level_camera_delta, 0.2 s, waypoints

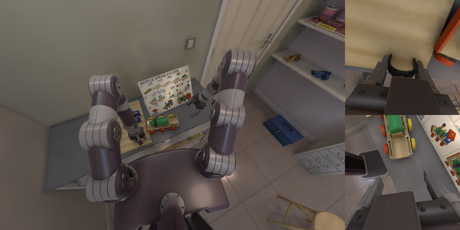R 125 668 449, -48 87 -8, -17 -1 99, 94. L -233 796 286, 0 100 -2, 94 1 35, 61. Base. Camera 837, 0 85 52, 100 0 0

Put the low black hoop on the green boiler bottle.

R500500500 L500473501501505500490 B500500500
